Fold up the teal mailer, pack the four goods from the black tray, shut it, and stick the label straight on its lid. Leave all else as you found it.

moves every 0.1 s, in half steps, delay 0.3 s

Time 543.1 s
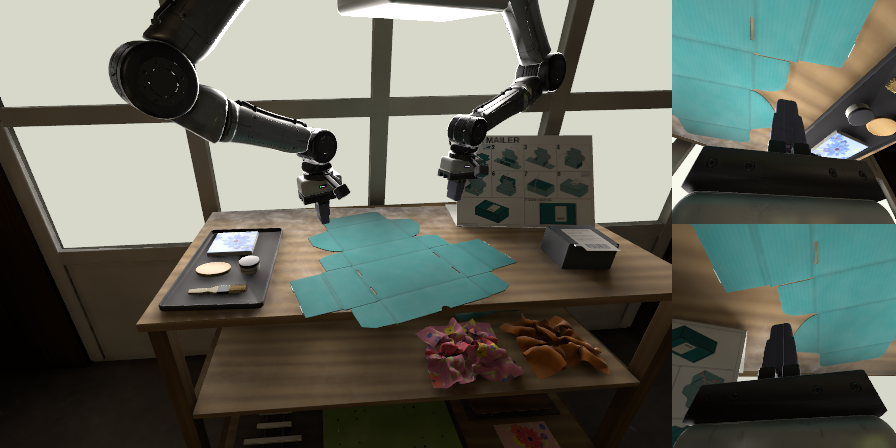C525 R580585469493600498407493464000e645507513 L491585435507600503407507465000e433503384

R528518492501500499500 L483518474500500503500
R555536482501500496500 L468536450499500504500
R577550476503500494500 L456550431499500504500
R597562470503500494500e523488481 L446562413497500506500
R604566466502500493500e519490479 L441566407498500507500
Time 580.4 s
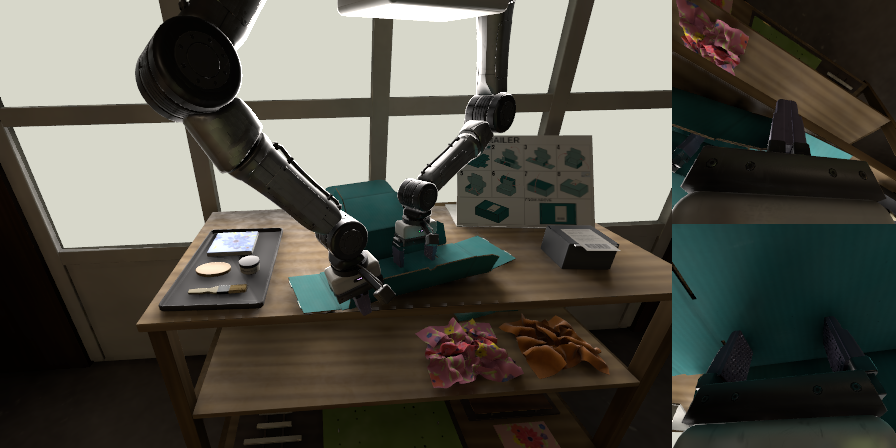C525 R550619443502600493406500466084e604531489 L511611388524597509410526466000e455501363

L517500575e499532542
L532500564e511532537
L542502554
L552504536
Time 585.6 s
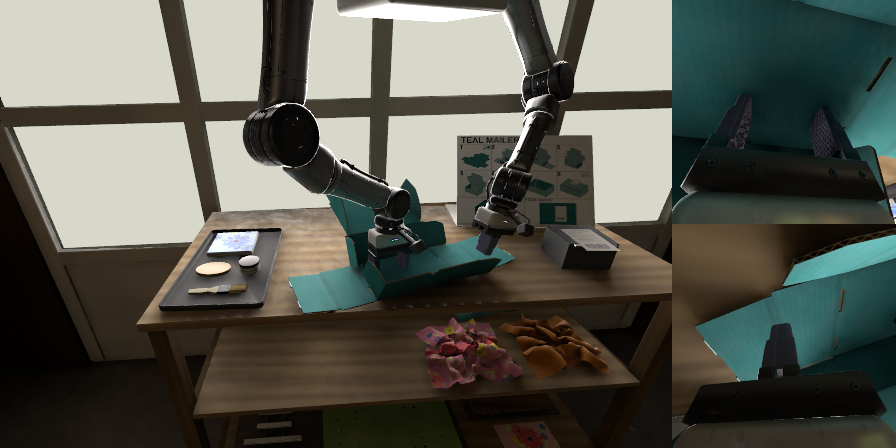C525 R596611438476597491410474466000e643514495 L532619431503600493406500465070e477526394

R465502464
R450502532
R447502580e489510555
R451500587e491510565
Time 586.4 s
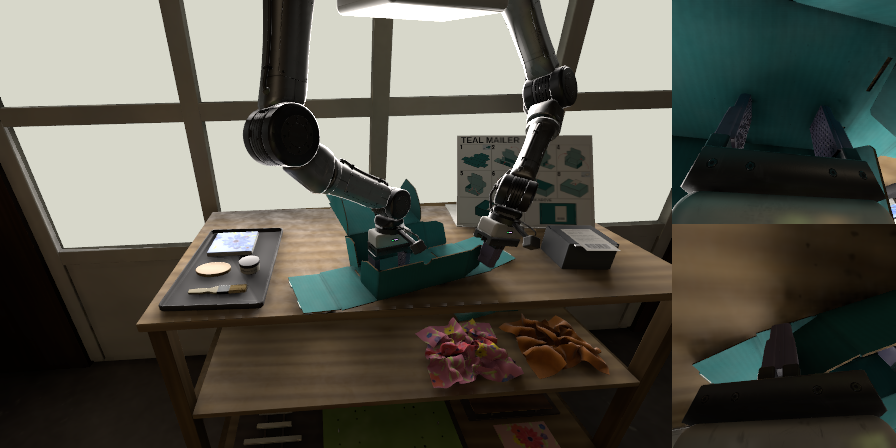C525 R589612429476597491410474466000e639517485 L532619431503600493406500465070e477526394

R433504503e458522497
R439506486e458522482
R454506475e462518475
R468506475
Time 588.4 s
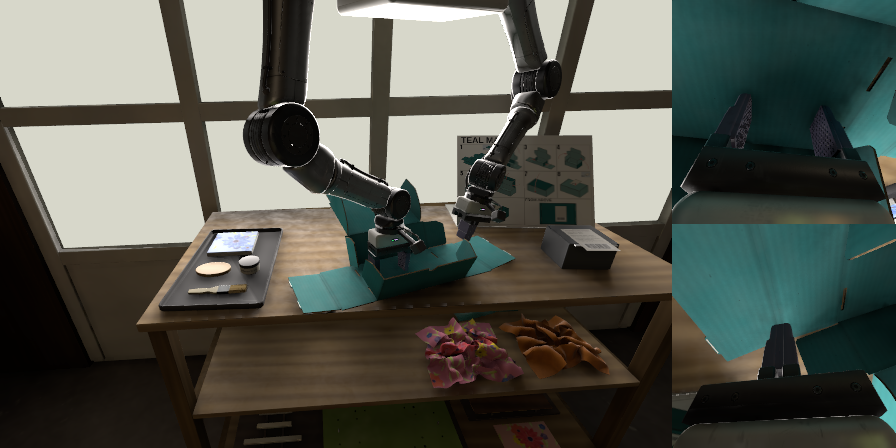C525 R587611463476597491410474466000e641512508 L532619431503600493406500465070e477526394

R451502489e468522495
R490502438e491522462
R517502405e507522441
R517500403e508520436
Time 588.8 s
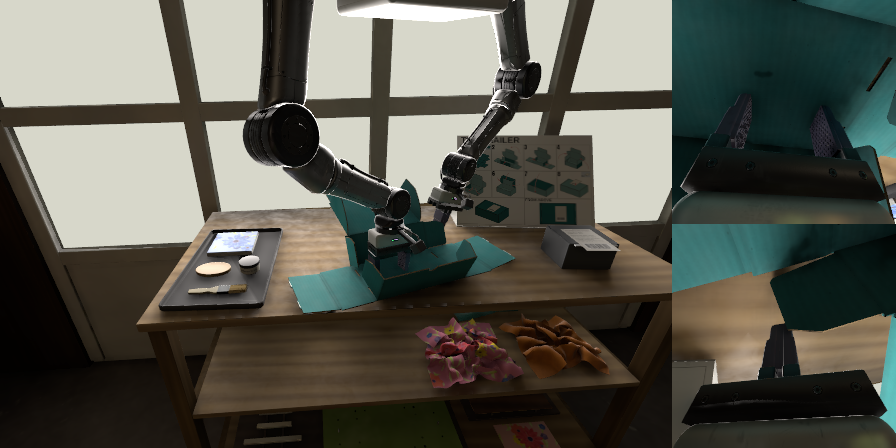C525 R574612481476597491410474466000e634511522 L532619431503600493406500465070e477526394

R506500411e499520439
R490500421e488522445
R473500432e477526453
R461502440e469526457
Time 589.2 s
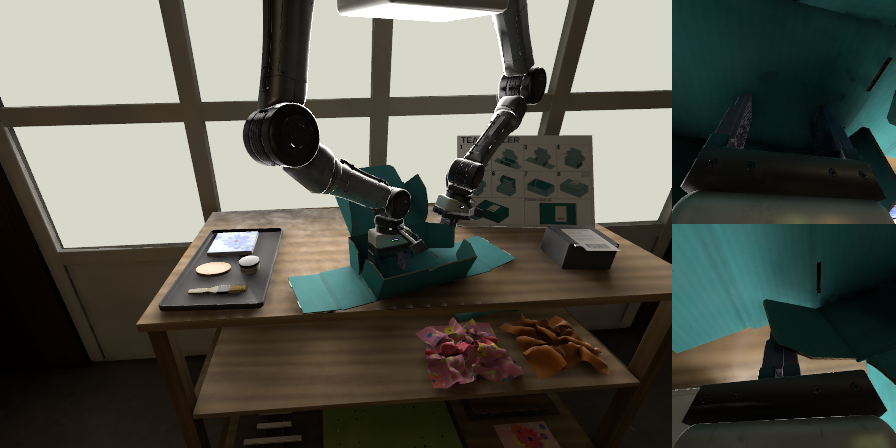C525 R576612463476597491410474466000e634516512 L532619431503600493406500465070e477526394

R453504457e462526467
R448506475e459522478
R449506491e462520490
R458506499e468514495
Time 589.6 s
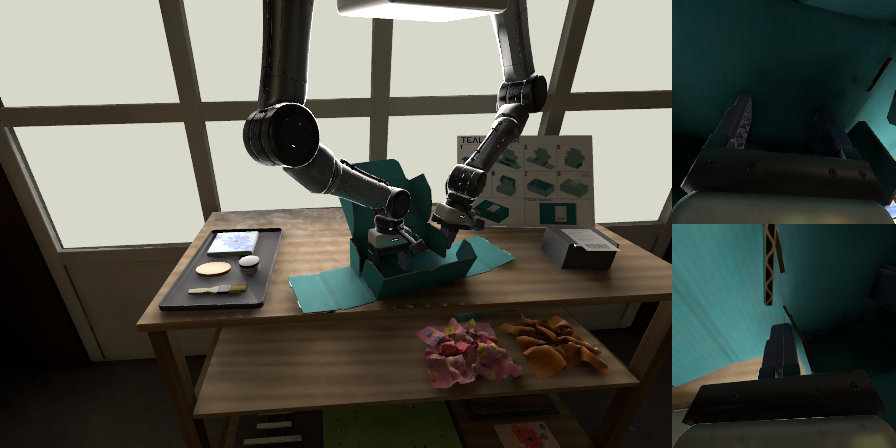C525 R570612449476597491410474466000e630521502 L532619431503600493406500465070e477526394

R476504504
R493502504
hold
R504500501
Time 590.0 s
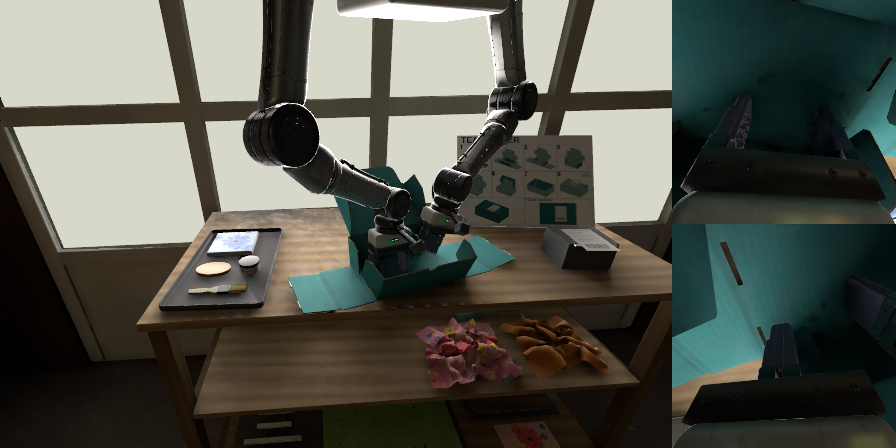C525 R560613447476597491410474466000e623525498 L532619431503600493406500465070e477526394

R521496502
R542494503
R572494511
R587494518e559468521
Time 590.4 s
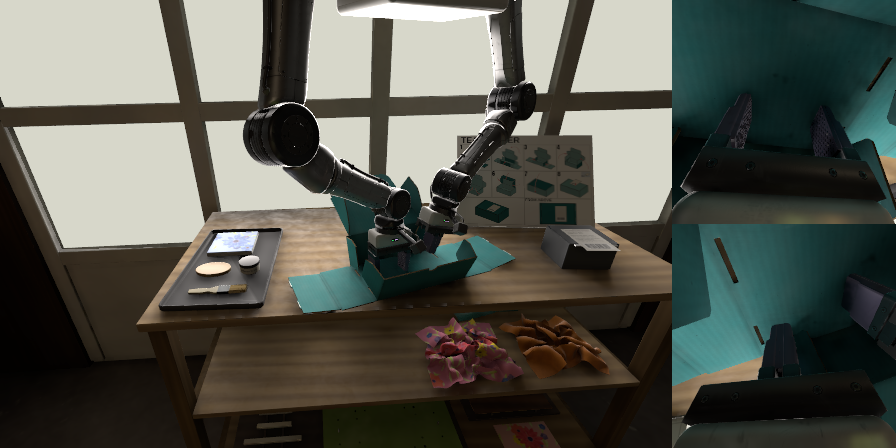C525 R560613447476597491410474466000e622525499 L532619431503600493406500465070e477526394

R582496521e552470522
R558498516e537478515
R530500510
hold
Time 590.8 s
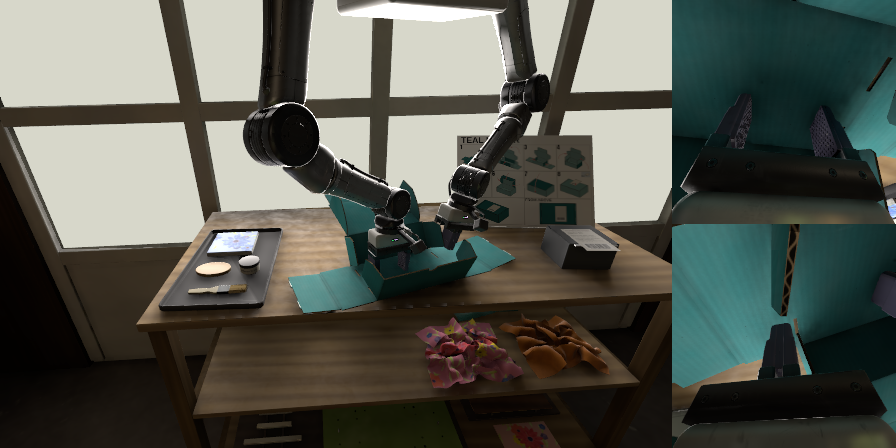C525 R575612450476597491410474466000e631520501 L532619431503600493406500465070e477526394

R501500501
hold
R504500501
R514500503503500497500
R531498506504500493500
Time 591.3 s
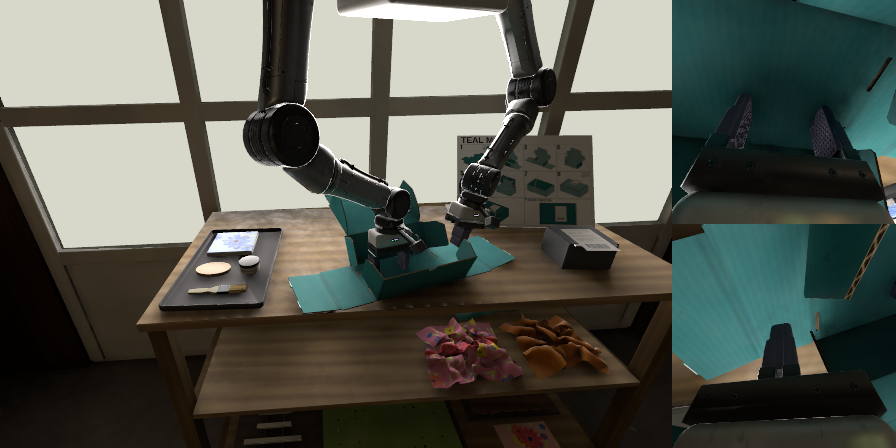C525 R580612451476597491410474466000e636517503 L532619431503600493406500465070e477526394

R558494511504500487500
R583492517506500480500e531476515
R602490518507500476500e535470516
R604490521509500477500e537470512
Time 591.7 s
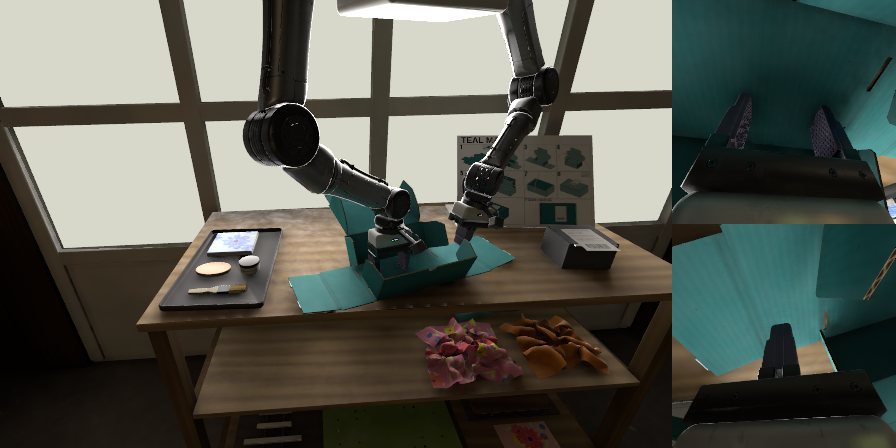C525 R584611452479597493409478465000e637516503 L532619431503600493406500465070e477526394

R603500520509500477500e531474506
R589514517509500480500
R556530512504500487500
R528540506
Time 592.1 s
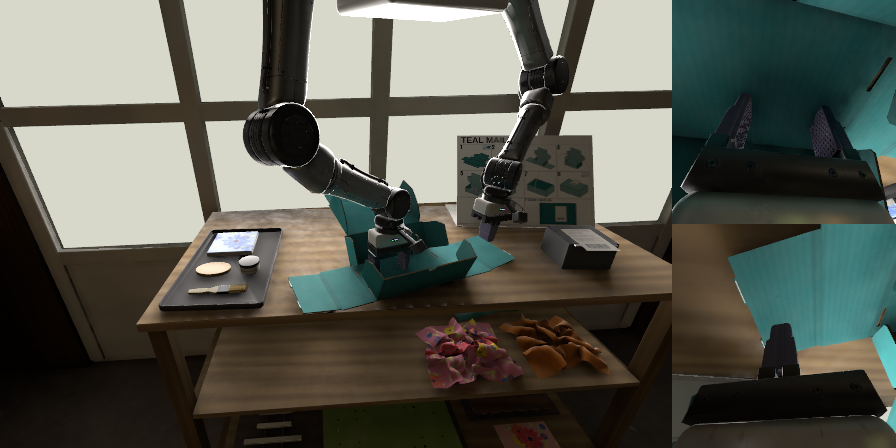C525 R604610456494600498407494465000e645510505 L532619431503600493406500465070e477526394

R504540504499500501500
R497532500497500506500
R490520498497500508500
R486506494498500507500
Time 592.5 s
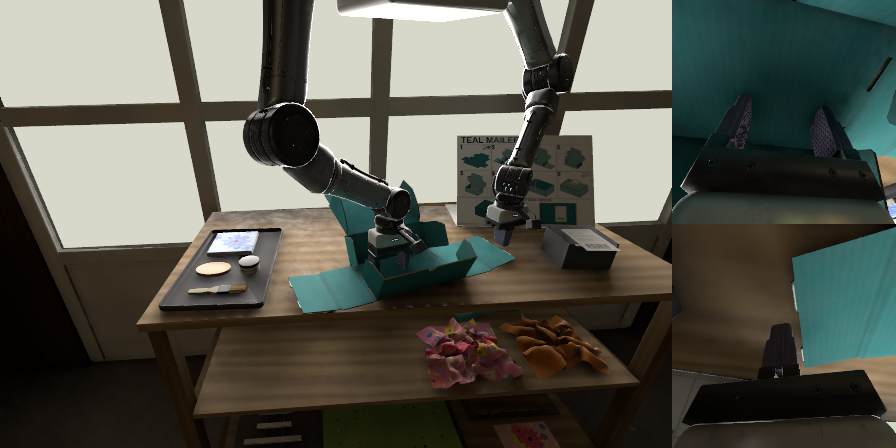C525 R614616459502600501407502464000e646510504 L532619431503600493406500465070e477526394

R486492494499500504500
R487480496499500504500
R485466496497500508500e513488516
R476456493496500513500e515484519
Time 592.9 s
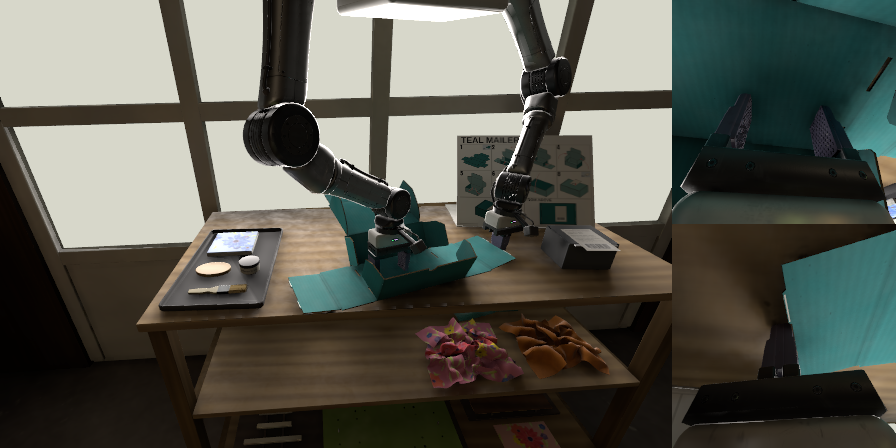C525 R612619458497600499407497464000e644511502 L532619431503600493406500465070e477526394

R466458488494500517500
R459464487493500518500
R455470485491500520500
R452476482493500521500
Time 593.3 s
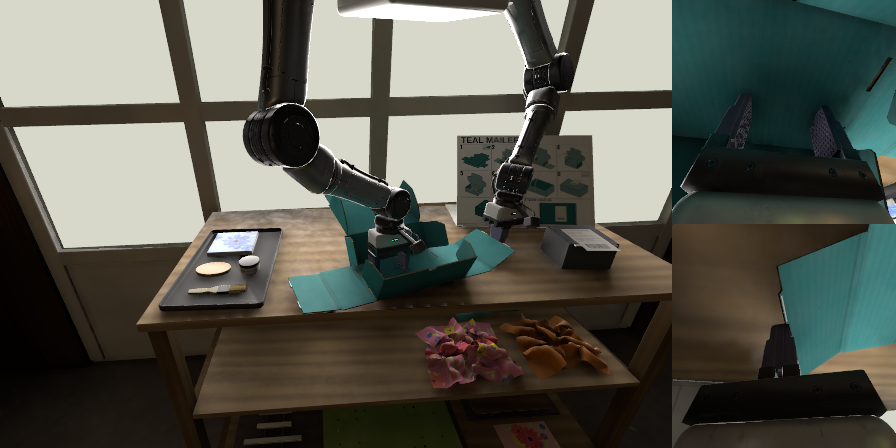C525 R609612457491600497407491464000e647509505 L532619431503600493406500465070e476526394

R451482484493500521500
R458486485493500518500
R469492488493500515500
R479500493496500513500
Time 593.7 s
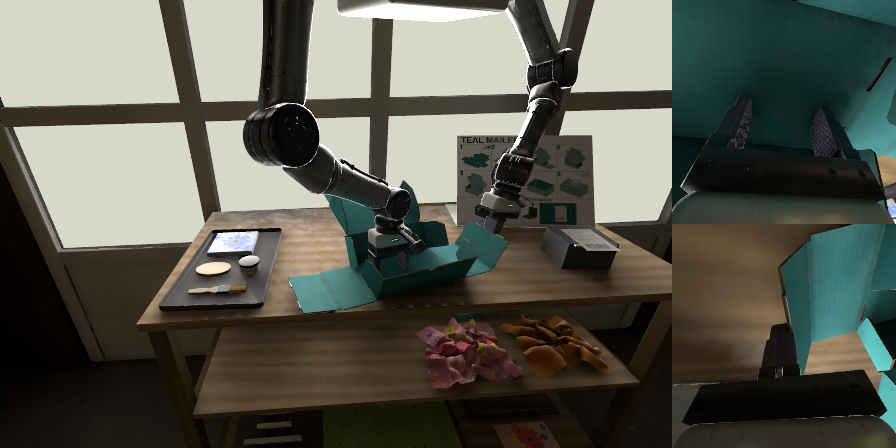C525 R602606454478597492409477465000e649507506 L532619431503600493406500465070e477526394

R489516497e489510494
R492532497e480518491
R493538498e478520488
R493532498500500500540e483516488
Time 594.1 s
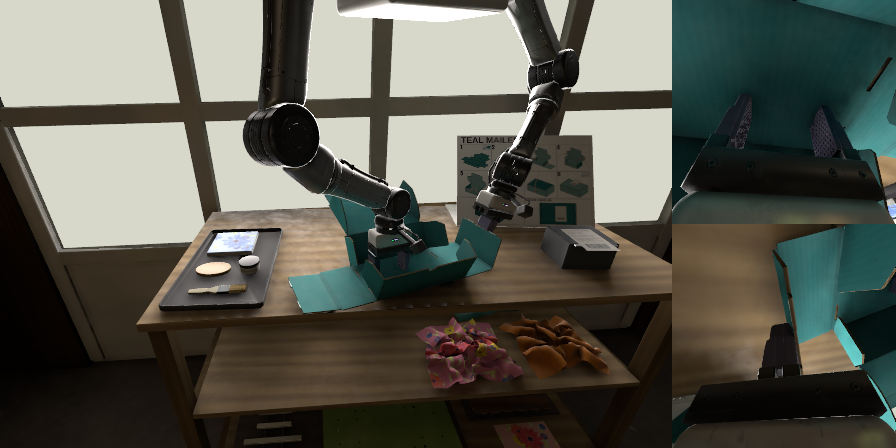C525 R596605452469594488412467466000e649507505 L532619431503600493406500465070e477526394

R490504498500500500540e493506498
R487478496500500500540e503498506
R485464496500500500540e507494510
R485464496500500500540e506494509
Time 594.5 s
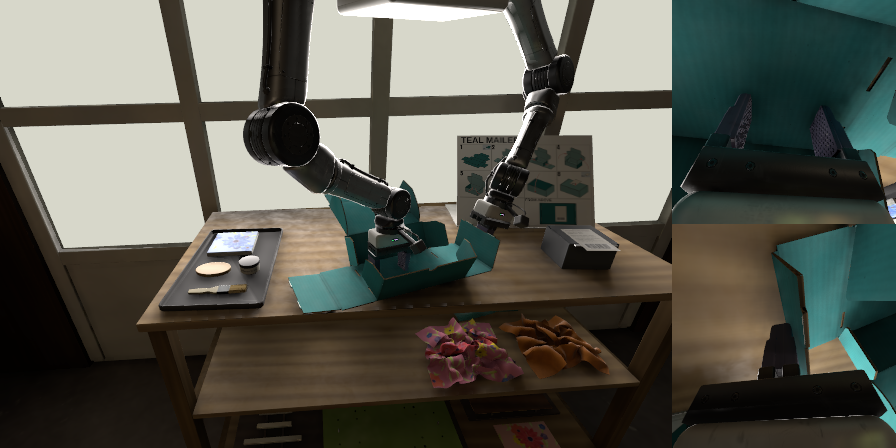C525 R595611451468594488412466466000e646510503 L532619431503600493406500465070e477526394

R482468493499500501540
R480472494499500504540
R477478491499500504532
R475482491499500504500
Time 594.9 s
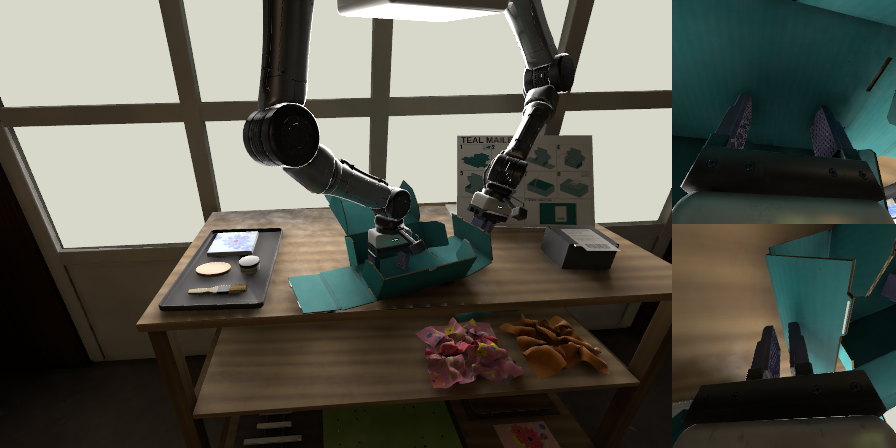C525 R592604450468594488412466466019e647509504 L532619431503600493406500465070e477526394

R470486490497500506500
R469492488497500508500
R465496487496500513500
R461500485496500515500e486514491
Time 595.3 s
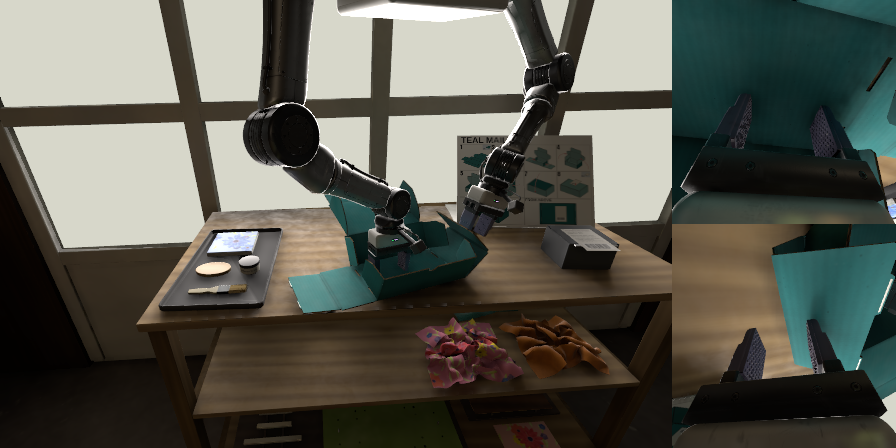C525 R587600448465593487413463467054e647509504 L532619431503600493406500465070e477526394

R473500490496500510500
hold
R500502500500500500500
hold
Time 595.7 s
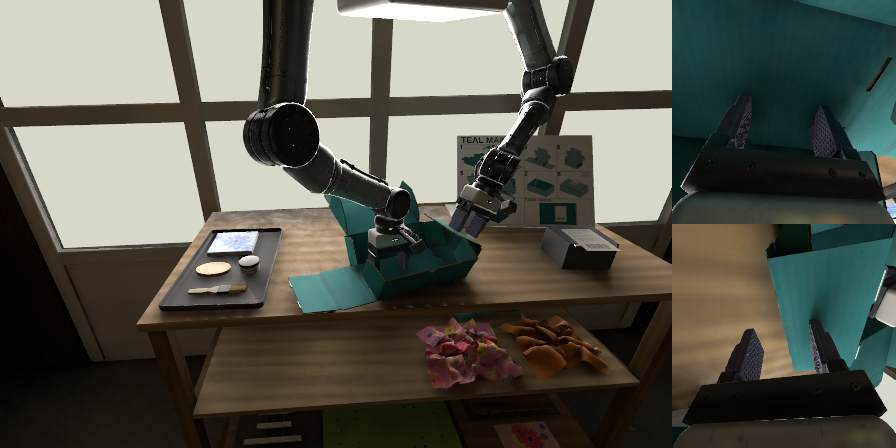C525 R579599445457589484417454468055e645511502 L532619431503600493406500465070e477526394

hold
L499500499500500500524
L499482499504502501500
L496450496508518503500
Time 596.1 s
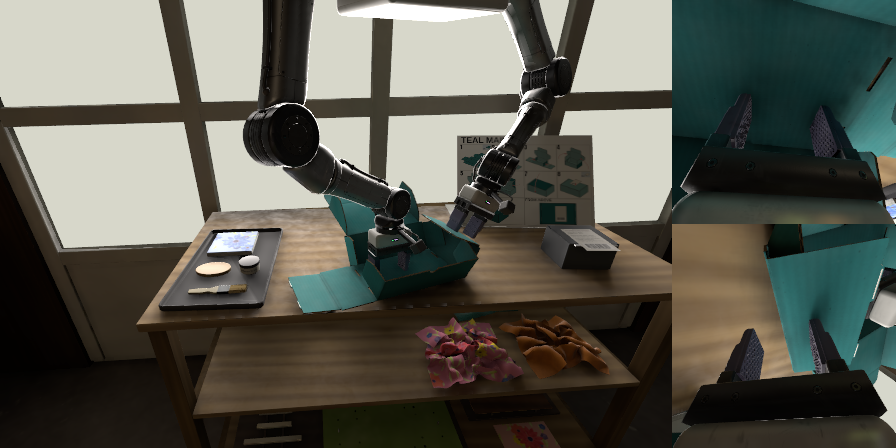C525 R579599445456588483418453468055e644511502 L532619431503600493406500465070e477526394

L492422494510540502500e451484484
L489418494507566499500e433486503
L485426493501586496500e426490524
R501504501 L479436490497596494500e425490534
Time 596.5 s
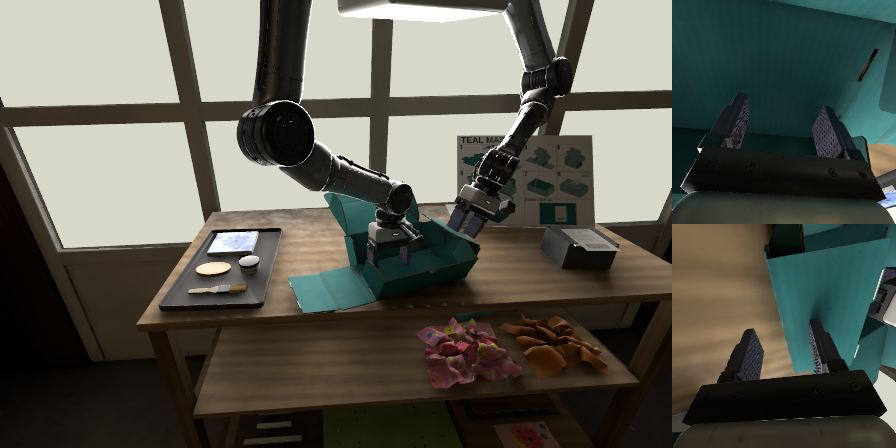C525 R579599445456588483417453468055e645512502 L531612431501600497404500473080e475525392

L468442487497598494500e422486540
L454454484497598494500e419480543
L441466479497598494500e416474543
L432476476496598496500e417470541
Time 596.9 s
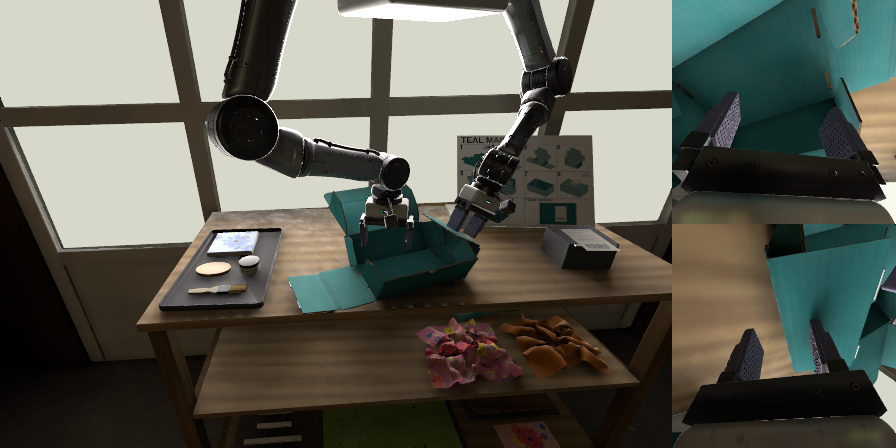C525 R579599445456588483418453468055e645511502 L528597429503600497405503532094e460523395

L435484476497588497500e429470539
L458508485497558497500
L482532493499526499500
L497534497
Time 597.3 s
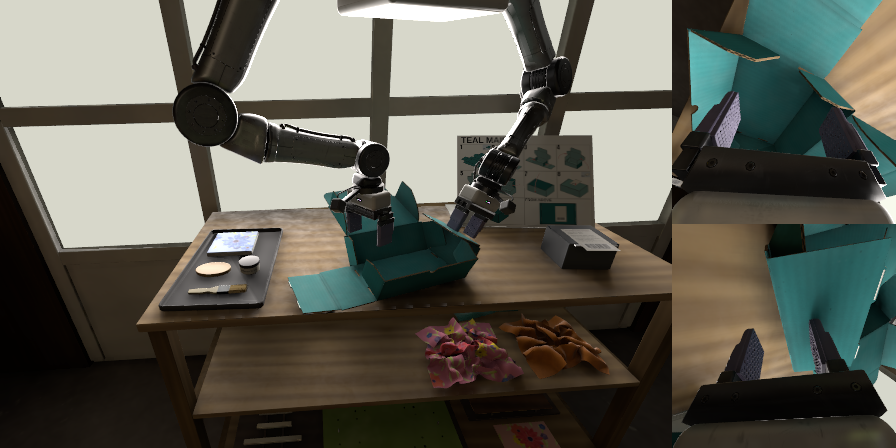C525 R579599445456588483418453468055e645511502 L516590425503600494448507585094e443518403

L500524497501500501486
L504518490508500503500
L509518480515500504472
L510518482511500503500
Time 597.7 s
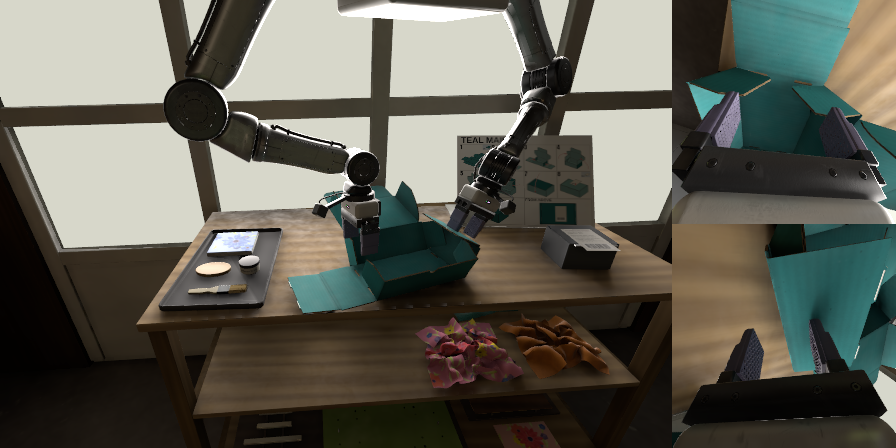C525 R579599445456588483418453468055e645511502 L512595423502600493465508593094e439516407

L509514494504500501460
L507514504500500500465
L507514502500500500461
L506516503
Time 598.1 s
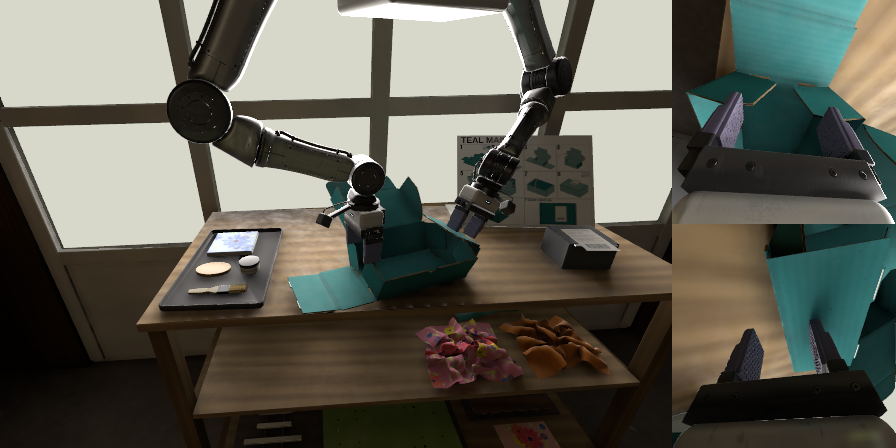C525 R579599445456588483418453468055e645511502 L514598420500600500465500594083e441517403

L507516502500498500467
L504516501
L503516500
L500516500
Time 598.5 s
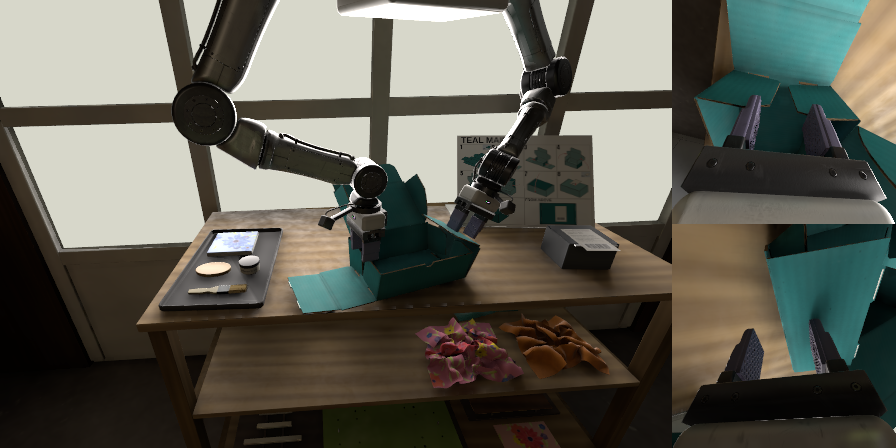C525 R579599445456588483417453468055e645511502 L515600421500600500465500594046e443518404

L499516499
L497516497
hold
hold
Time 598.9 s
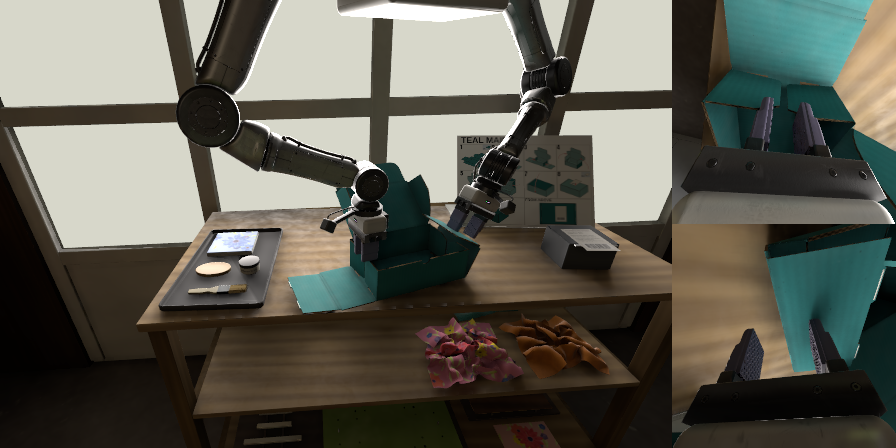C525 R579599445456588483418453468055e645511502 L516601421500600500464500593026e444519404

hold
R483504494
R468506490501500499497
R458508485501500496500 L497514497
R462508487503500489500
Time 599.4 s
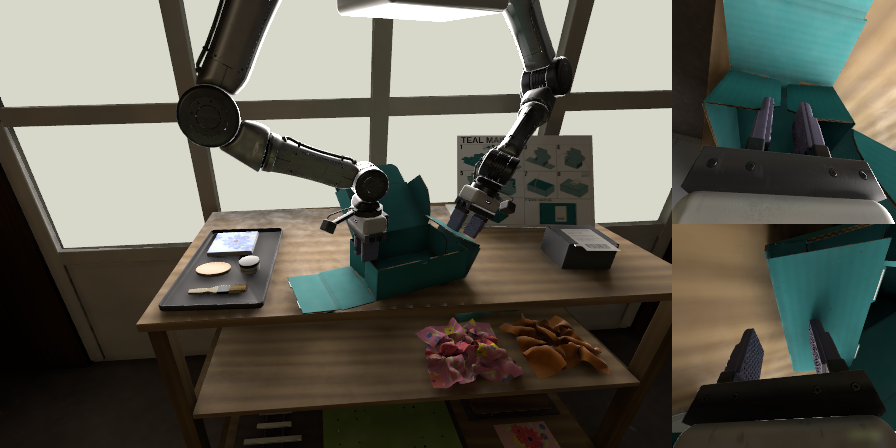C525 R579599445456588483418453468055e645511502 L516602421500600500464500593025e444519404

R468508490506500483497
R473508493510500476491
R482508495513502468500e451530487
R486508497515500461500
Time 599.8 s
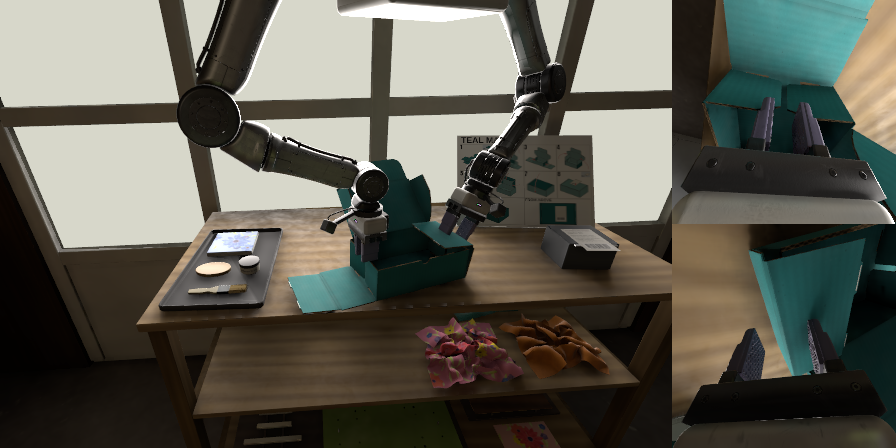C525 R572600442459590484416456468052e639515500 L516602421500600500464500593025e445519404

R493506498509500472500
R499504499504500487500
hold
hold
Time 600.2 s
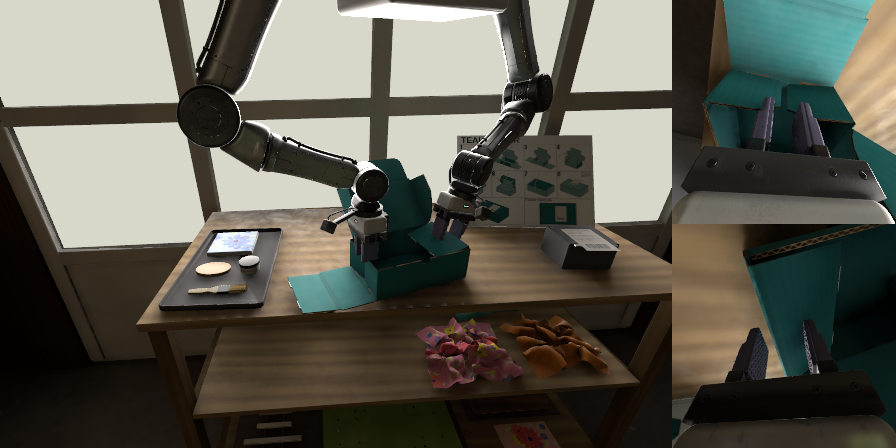C525 R568601441478597492409476465043e630521497 L516602421500600500465500593025e445519404

R503512500507500479492
R503524500512500463482
R503528500510500470500
R508528503504500487474
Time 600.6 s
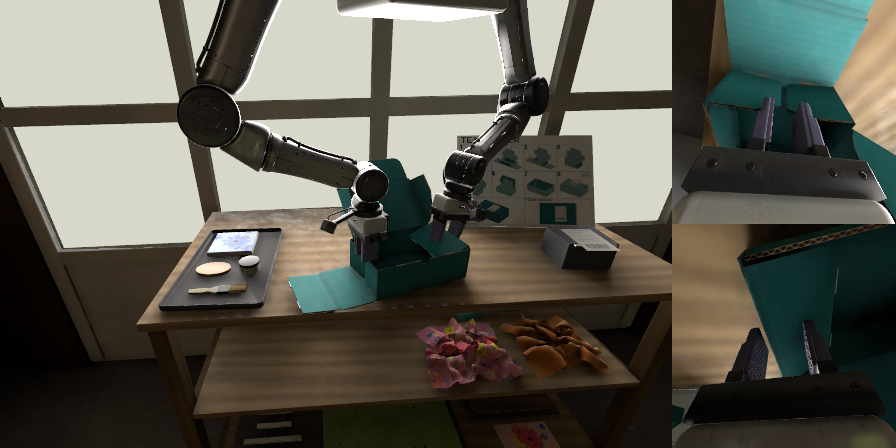C525 R567601441483598494408482465043e629522496 L516602421500600500464500593025e445519404

R513526504
R513524504501500499490e493502504
R511524503501500499490
R511528503
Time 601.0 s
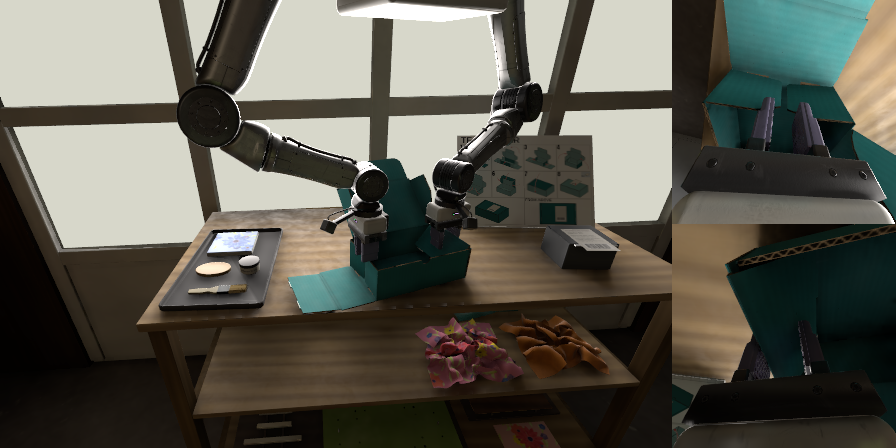C525 R568606441500600500407500464029e622525492 L516602421500600500464500593025e445519405

R511526503
R513522504501500499479
R513516504
hold
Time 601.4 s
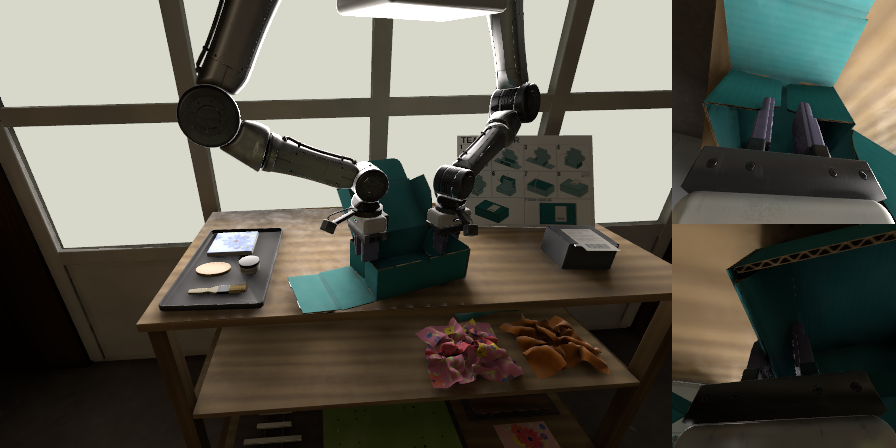C525 R569610441500600500407500464021e621526492 L516602421500600500464500593025e445519405

hold
hold
hold
R504508501500500500508
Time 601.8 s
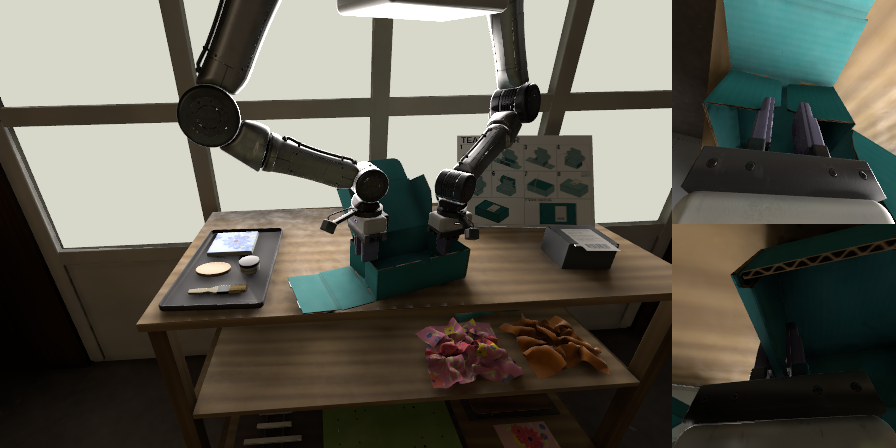C525 R570612442500600500407500464009e621526491 L516602421500600500464500593025e445519404

R504510501
R504516501
R504522501
R504522501
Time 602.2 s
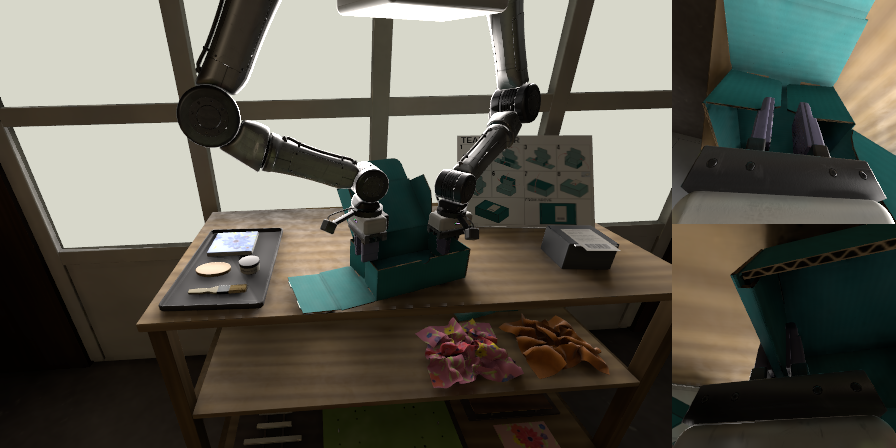C525 R570612442500600501407500464009e621526491 L516602421500600500465500593025e445519404

R503524503
R503526503
R503530503500500500510
hold
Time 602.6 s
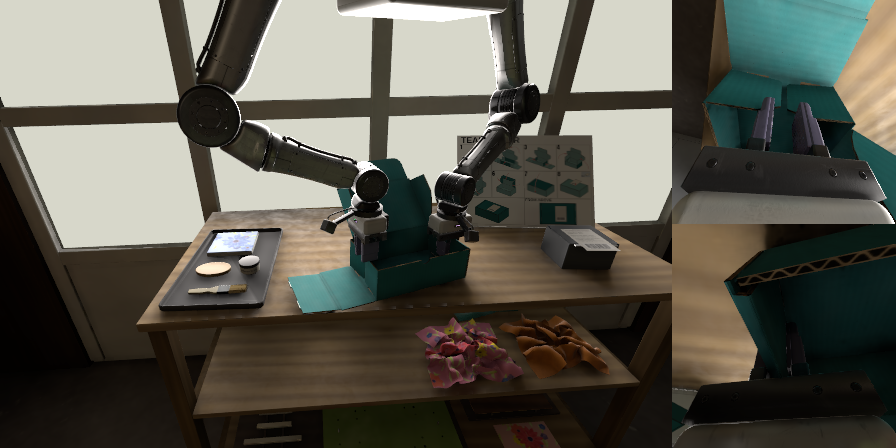C525 R570614442500600500407500464009e620526491 L516602421500600500465500593025e445519404

R503528503
hold
hold
R504528504500500500497
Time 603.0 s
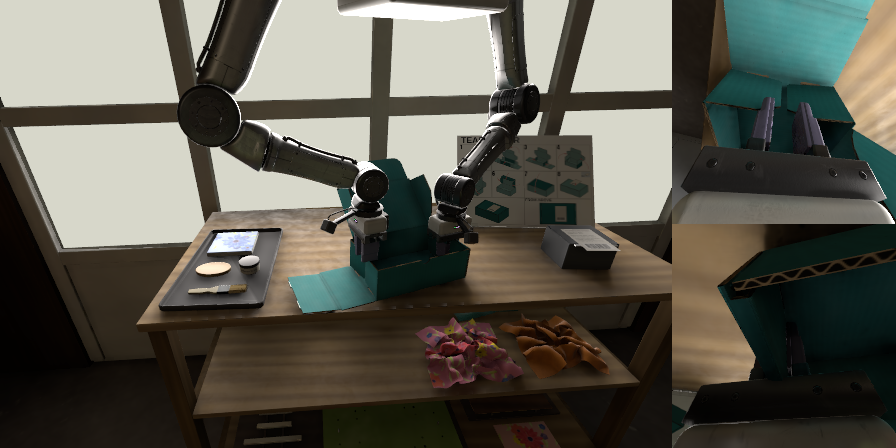C525 R570615442500600500407500464010e620526490 L516602421500600500465500594025e445519404

hold
hold
R506528503
R506528503501500499497
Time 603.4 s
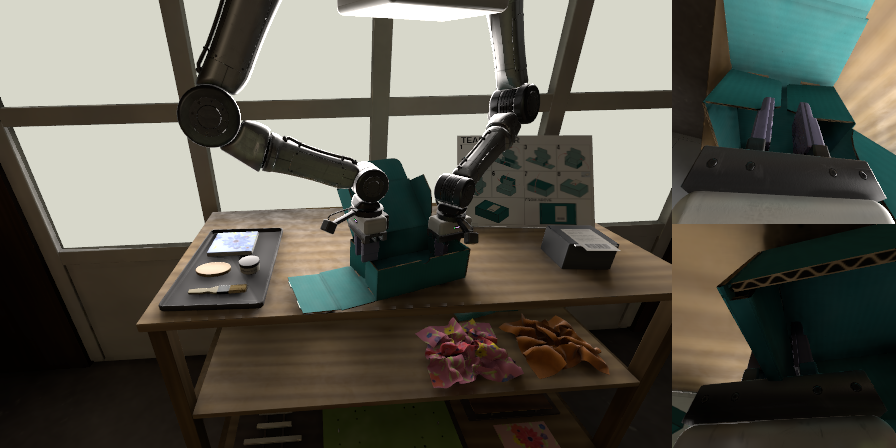C525 R570615442499600500407499464019e620526490 L516602421500600500465500593025e445519404

hold
hold
R506518503501500499487 L494500497
R506508503 L490486496499496501475
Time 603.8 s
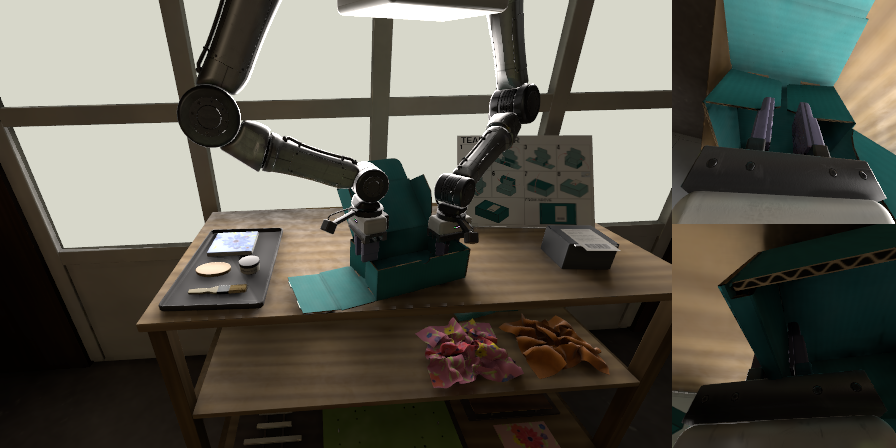C525 R570615442499600500407499464013e620526490 L516602421500600500465500593025e445519404

L469476488500476500500
R503506503 L448472481500452500500e460460456
L420480469501428501500e449444438
L406492466501412501500
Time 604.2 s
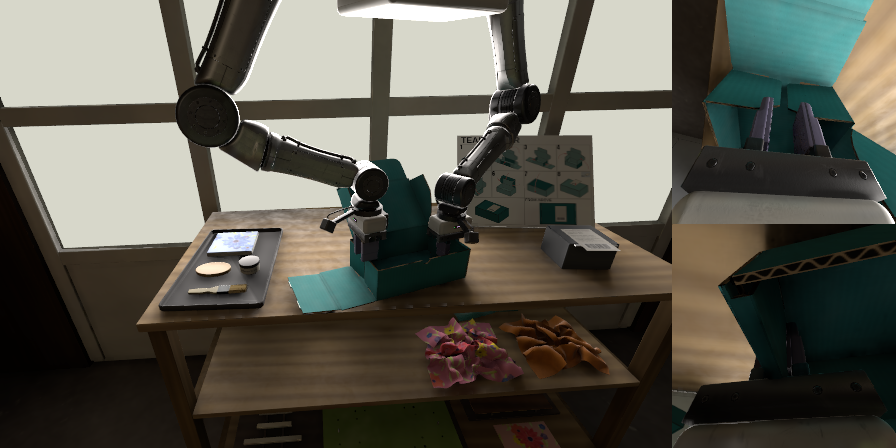C525 R570615442500600500407500464009e621526490 L515601421500600500464500593027e444518404

L400512463501402501500
L404530468501400501500
L409542469501400501500
L410544468501402501500e491468465
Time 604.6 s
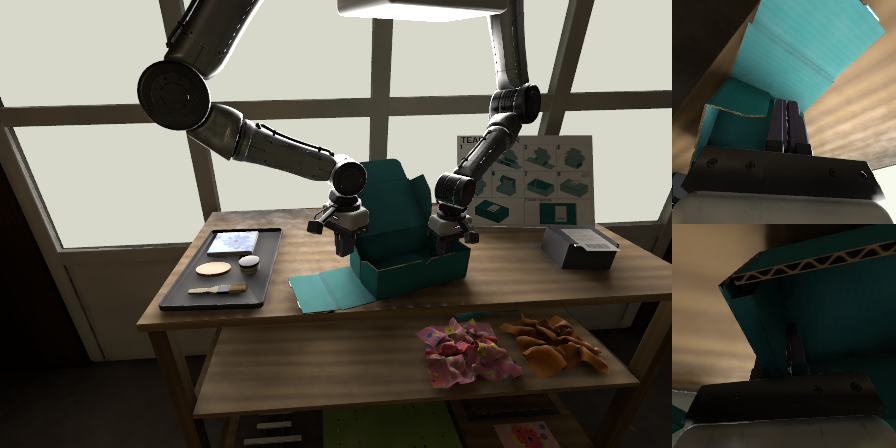C525 R570615442500600500407500464009e621526491 L501596415500600500426500567000e435508392

L414548469500408503500
L424554473499420501500
L451556481500450500500
L475554491501480499500
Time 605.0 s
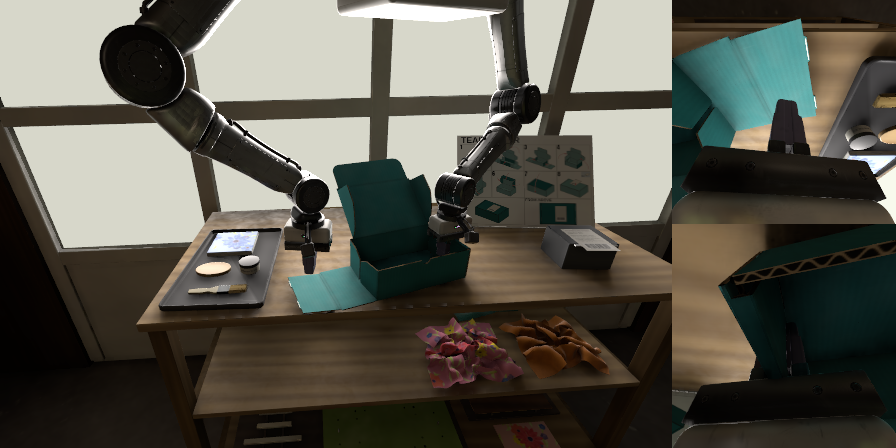C525 R570615442500600500407500464009e621526491 L482604408499600500400499503000e431499381

L496546499503496497500
L503536503503500494500
L513520504502502493500
L515506507502502493500
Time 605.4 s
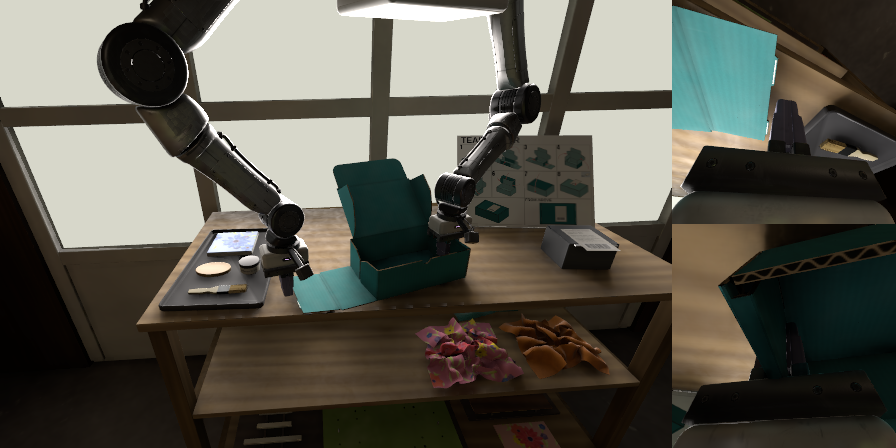C525 R570615442500600500407500464009e621526491 L470614404499600499406499465000e434500379

L515492504501500496500
L514480503501500496500
L517468506503500492500
L525458509504500487500
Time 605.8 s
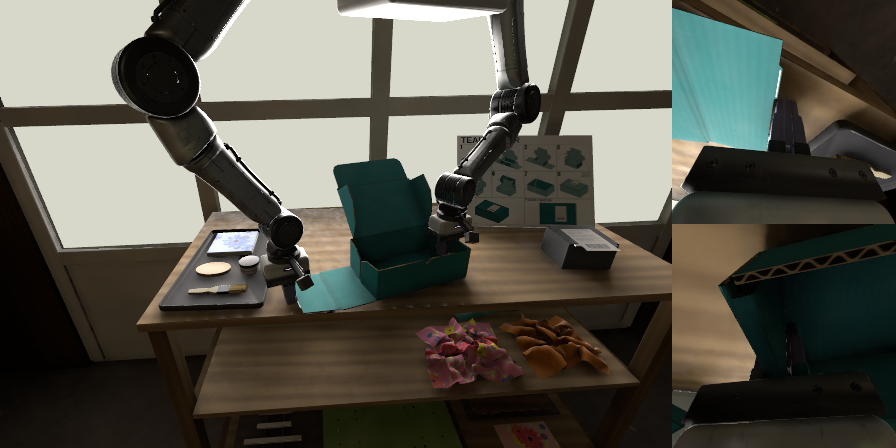C525 R570615442500600500407500464009e621526490 L472619405503600501406503465000e436503381

L534458512506500483500
L541464513507500482500e482484501
L544472516507500479500e487492504
L548476518507500479500e493496504
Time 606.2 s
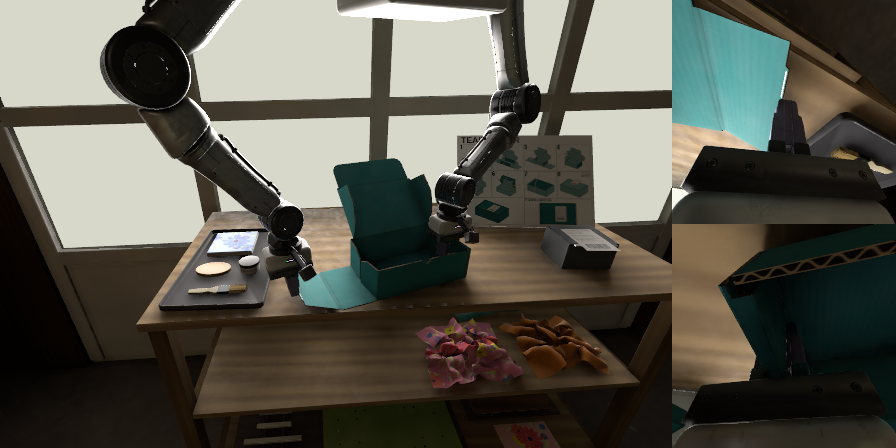C525 R570615442500600500407500464009e621526490 L475613406508600503407508465000e433499379

L551482518507500479500
L544486516507500482500
L531492512507500485500
L520500509506500489500
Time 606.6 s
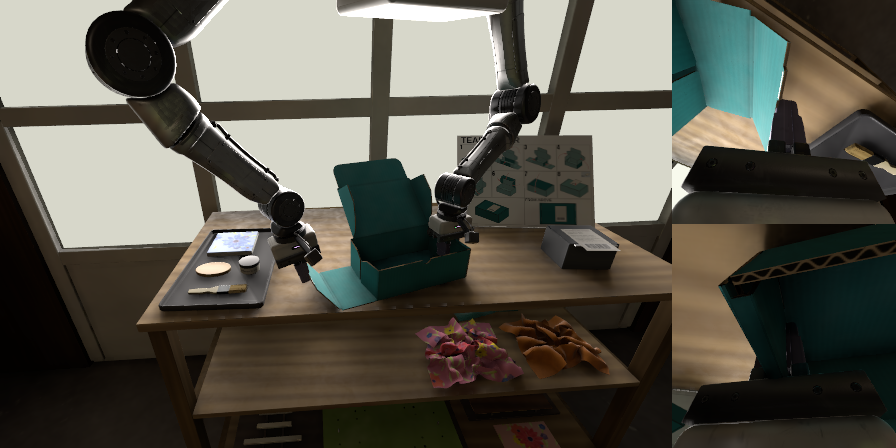C525 R570615442500600500407500464009e621526490 L482606408520598507409522465000e430496379

L513518504502500493500
L510534504
L508538503
L507530502500500500540
